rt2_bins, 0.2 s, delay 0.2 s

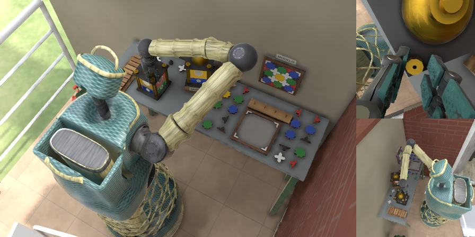R 445 49 194, 0 0 -100, 73 -69 0, 28. Base. Camera -401 -694 1678, 40 29 -87, 49 -87 -6

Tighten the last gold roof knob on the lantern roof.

0 129 128 127 128 128 134 216 128 128 128
